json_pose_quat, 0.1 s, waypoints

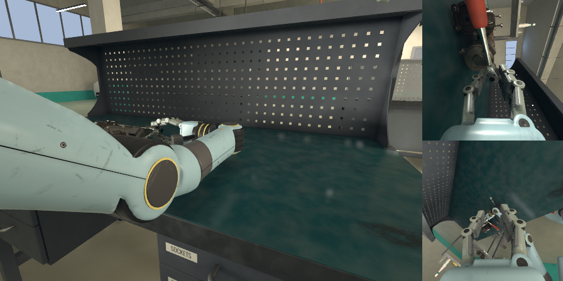R 700 -25 370, 28 40 -87, -69 -55 -47, 34. L 660 455 72, 0 100 -1, 11 1 99, 25. Head 26 16. Camera 166 40 214, 87 42 -27, 44 -90 0
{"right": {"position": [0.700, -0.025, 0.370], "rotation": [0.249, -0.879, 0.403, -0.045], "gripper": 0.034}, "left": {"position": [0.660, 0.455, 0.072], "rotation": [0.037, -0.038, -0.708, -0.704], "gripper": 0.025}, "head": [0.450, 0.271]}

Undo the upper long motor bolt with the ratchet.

{"right": {"position": [0.701, -0.025, 0.371], "rotation": [0.251, -0.879, 0.404, -0.039]}, "left": {"position": [0.660, 0.457, 0.073], "rotation": [0.012, -0.013, -0.709, -0.705], "gripper": 0.017}, "head": [0.451, 0.279]}
